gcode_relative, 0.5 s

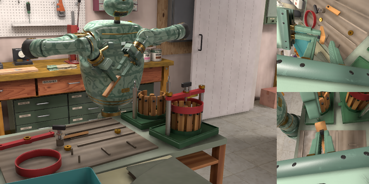R 424 -275 274, -6 67 -74, 100 10 1, 9. L 415 -220 301, 5 -72 -69, -4 69 -72, 32. Base. Camera 1511 -1031 570, -74 62 -26, 64 77 1

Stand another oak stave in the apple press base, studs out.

T1 G91 G1 X0.0 Y0.3 Z1.3 A0.4 B0.2 C-0.3 S0.0
T2 G91 G1 X2.2 Y-1.7 Z0.9 A-0.3 B0.5 C0.5 S31.9
